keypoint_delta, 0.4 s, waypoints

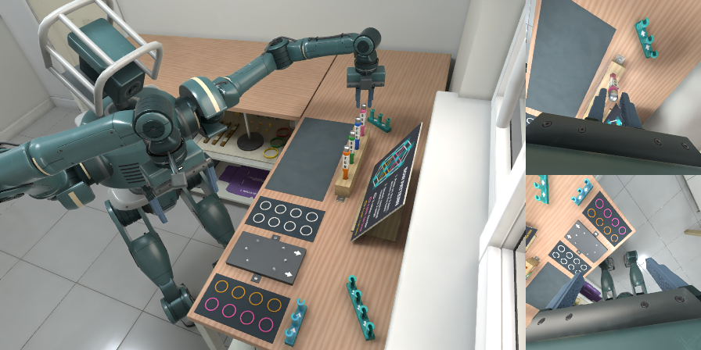R -225 537 503, 0 100 0, -81 0 -59, 110. L 236 699 1015, 1 100 0, 99 -1 -15, 25. Base. Camera 1638, -9 69 72, 99 13 0

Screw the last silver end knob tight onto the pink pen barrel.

R500500500 L500500499492500535508501468 B500500500
